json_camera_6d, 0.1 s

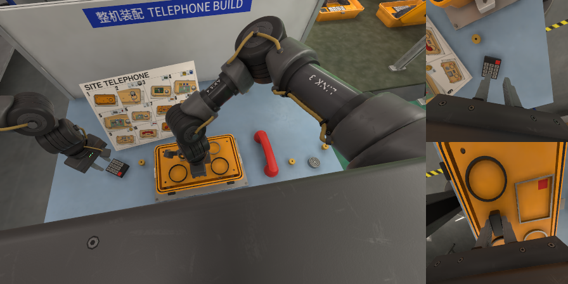R -52 99 687, 1 44 90, -19 -88 44, 21. L -395 78 662, 0 45 89, -41 82 -41, 28. Base. Camera 1559, 0 -45 -90
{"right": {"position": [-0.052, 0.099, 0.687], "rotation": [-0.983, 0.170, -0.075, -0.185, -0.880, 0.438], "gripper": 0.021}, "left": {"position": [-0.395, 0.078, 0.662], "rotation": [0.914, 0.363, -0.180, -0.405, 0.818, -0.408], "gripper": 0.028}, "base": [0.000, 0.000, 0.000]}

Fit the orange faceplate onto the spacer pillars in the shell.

{"right": {"position": [-0.052, 0.103, 0.695], "rotation": [-0.983, 0.169, -0.075, -0.185, -0.882, 0.435], "gripper": 0.009}, "left": {"position": [-0.395, 0.078, 0.662], "rotation": [0.914, 0.363, -0.180, -0.405, 0.818, -0.408], "gripper": 0.028}, "base": [0.000, 0.000, 0.000]}
